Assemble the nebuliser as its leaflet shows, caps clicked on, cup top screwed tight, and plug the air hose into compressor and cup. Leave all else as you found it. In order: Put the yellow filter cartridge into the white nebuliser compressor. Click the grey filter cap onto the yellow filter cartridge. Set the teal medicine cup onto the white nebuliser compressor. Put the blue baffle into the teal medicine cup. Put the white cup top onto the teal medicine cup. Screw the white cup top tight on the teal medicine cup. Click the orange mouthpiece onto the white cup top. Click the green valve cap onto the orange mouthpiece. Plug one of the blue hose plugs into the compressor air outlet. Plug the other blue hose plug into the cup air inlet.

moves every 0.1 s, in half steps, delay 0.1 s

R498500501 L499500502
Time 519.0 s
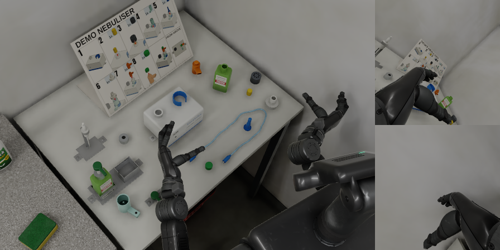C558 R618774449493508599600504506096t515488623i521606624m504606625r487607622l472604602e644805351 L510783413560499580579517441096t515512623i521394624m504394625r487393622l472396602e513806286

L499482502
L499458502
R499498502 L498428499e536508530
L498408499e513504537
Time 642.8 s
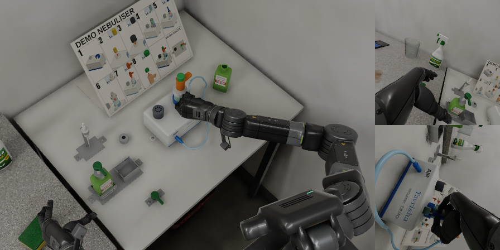C558 R512799459483542589402500482001t518535606i519556608m507546562r490543556l478542551e619769403 L436772350518557580597500477096t515512623i521394624m504394625r487393622l472396602e472796249

Rt502515492i503486491
Rt503517490i504484489
Rt503519488i504482487
Rt503520488i505481486
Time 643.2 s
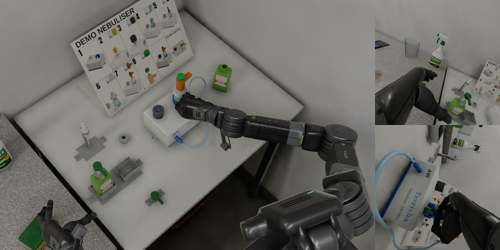C558 R512800459483542589402500482001t518535606i519556608m507546562r490543556l478542551e619770403 L436772350518557580597500477096t515512623i521394624m504394625r487393622l472396602e472796249

Rt503521487i505480485
R499502497504500501500t503523485i505478483
R500504496509498504500
R500506494514498508500e506526479
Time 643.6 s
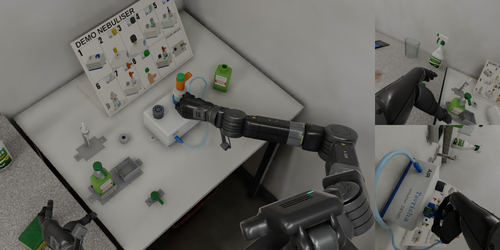C558 R512800459483541589402500482000t518536605i519556607m507546562r490543556l478542551e619770403 L436772350518557580597500477096t515512623i521394624m504394625r487393622l472396602e472796249

R502508494515498510500
R502510494514500508500
R502510494509500504500
R501508496504500501500
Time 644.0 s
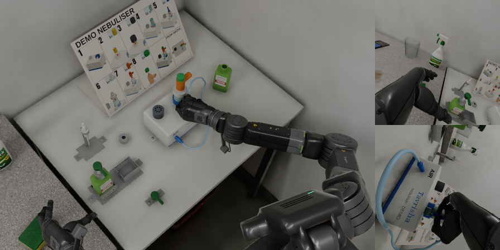C558 R513800459480532593402496481000t518536605i519556607m507546562r490543556l478542551e620775399 L436772350518557580597500477096t515512623i521394624m504394625r487393622l472396602e472796249

hold
hold
hold
hold
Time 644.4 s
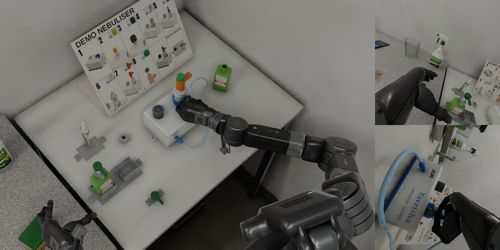C558 R513800458480530593402495480000t517536605i519556608m507546562r490543556l478542551e620777397 L436772350518557580597500477096t515512623i521394624m504394625r487393622l472396602e473796249

R499510497499500502500
R499516497498500506500
R499520497497500507500
R501522498497500507500
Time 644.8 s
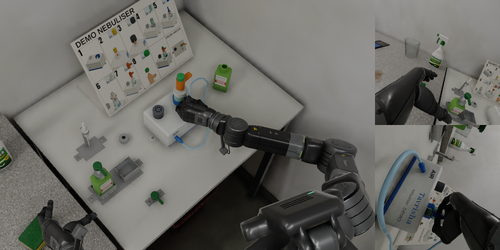C558 R513800458479529593402493480000t516536605i519556608m507546562r490543556l478542551e620778396 L436772350518557580597500477096t515512623i521394624m504394625r487393622l472396602e473796249

R501526498497500507500
R503528499497500507500
R503528499
hold
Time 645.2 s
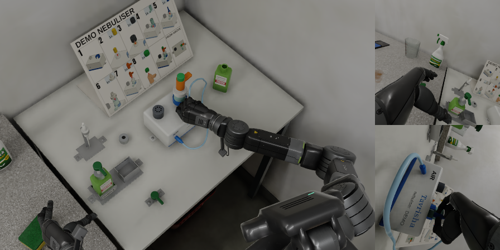C558 R513802458477529593403487480000t515536605i519557608m507546562r490543556l478542551e620781393 L436772350518557580597500477096t515512623i521394624m504394625r487393622l472396602e473796249

hold
hold
R502506501t504516491i503484490
R501494503t501504498i501496498
R501492503t500499500i500501500
